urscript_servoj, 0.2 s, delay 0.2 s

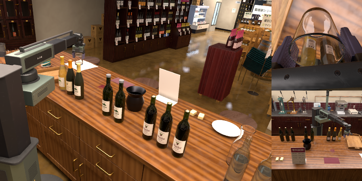R joints 1 174 175 0 -90 -5, 799 -11 253, 0 0 -100, 7 -100 0, 78. Torso joints 827. Base. Camera -963 -772 852, 90 10 -43, 16 -98 9
servoj([0.0141, 0.174, 0.175, -0.0041, -1.5700, -0.0834])
rq_move(43)
set_torso([0.827])
set_base([0.000, 0.000, 0.0000])

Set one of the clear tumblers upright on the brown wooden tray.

servoj([-0.1109, 0.176, 0.176, 0.0009, -1.5735, -0.0324])
rq_move(54)
set_base([0.000, 0.000, -0.0002])
